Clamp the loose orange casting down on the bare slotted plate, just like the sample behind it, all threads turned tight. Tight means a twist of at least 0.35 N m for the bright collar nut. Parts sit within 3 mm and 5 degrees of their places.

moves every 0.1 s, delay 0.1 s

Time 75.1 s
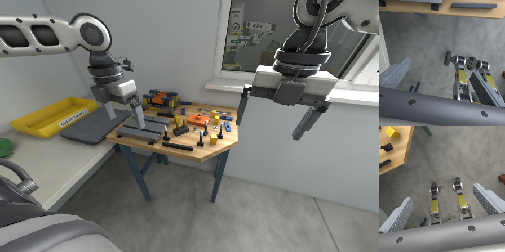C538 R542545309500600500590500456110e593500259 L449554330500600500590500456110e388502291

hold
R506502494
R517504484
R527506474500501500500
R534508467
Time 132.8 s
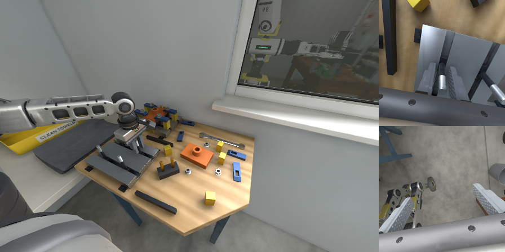C538 R616563236500600500587500450110e612534169 L444599343500600500458500409024e388533300

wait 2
L500487500
L501473500
L503461498500501500500
L507457495500503500504
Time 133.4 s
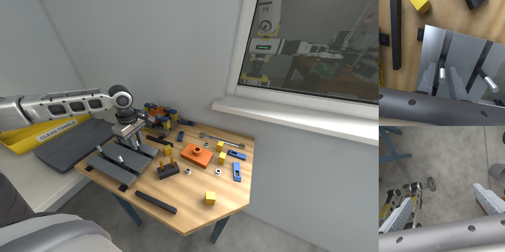C538 R616563236500600500586500450110e612534169 L444589342500600500457500410024e387532299

L517466487500506500500
L527480480500509500500
Re501500500 L533496475499512500500e511498515
L536508473499513500500
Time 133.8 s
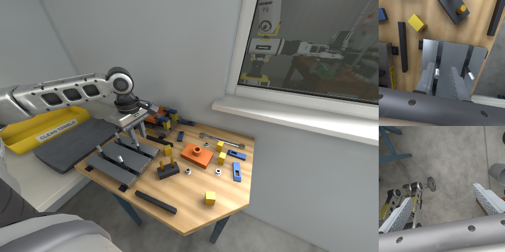C538 R616563236500600500587500450110e612534169 L455580335500600500446500416028e390530303

L537514472500513500500
L536517472500512500500
L530515477500510499500
L522510483499508499500
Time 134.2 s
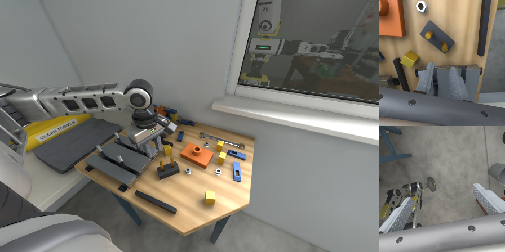C538 R616562236500600500587500450110e611534169 L469586323500600500432500426028e398532312

L511505491
L503502498500501500500
L500500500
L500500500
L500502500
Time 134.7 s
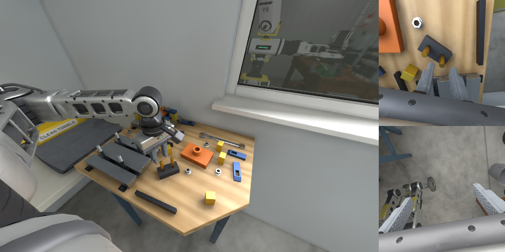C538 R616562236500600500587500450110e612534169 L472587321500600500430500429028e401533314

L500511500
L499519500
L500520500
L500517500
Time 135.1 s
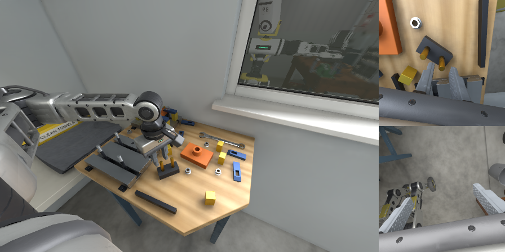C538 R616562236500600500587500450110e612534169 L472593321500600500430500429028e401535313

L500513501
L500511500
L500506500
hold
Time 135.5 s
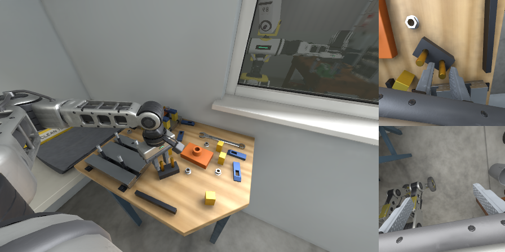C538 R616562236500600500586500450110e612534169 L472598321500600500430500429028e401537313

hold
L500500500500500500472
hold
hold
hold
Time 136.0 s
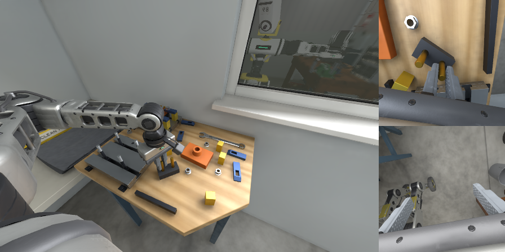C538 R616562236500600500586500450110e612534169 L472598321500600500430500429011e401537313

hold
hold
L500485500
L499468501500501500500
L492458507500504500500
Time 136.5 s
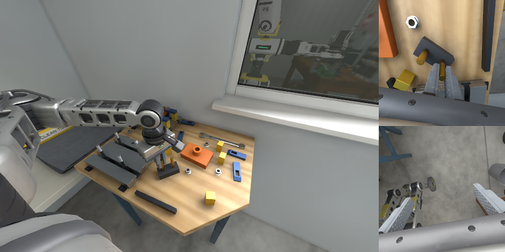C538 R616562236500600500586500450110e612534169 L472592321500600500429500429011e400535313

L484457514500508500500
L475461522500512500500
L468467527500516500500
L464473530500518500500
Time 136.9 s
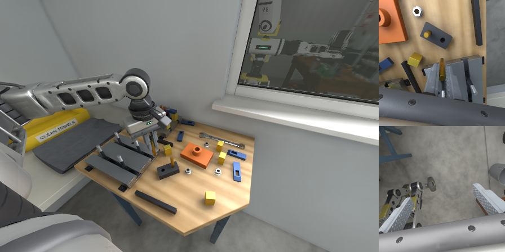C538 R616562236500600500587500450110e612534169 L462575330500600500418500443011e394530308

L463479532500518500500
L463485532500519501500
L462491532500519501500
L462501532500519500500
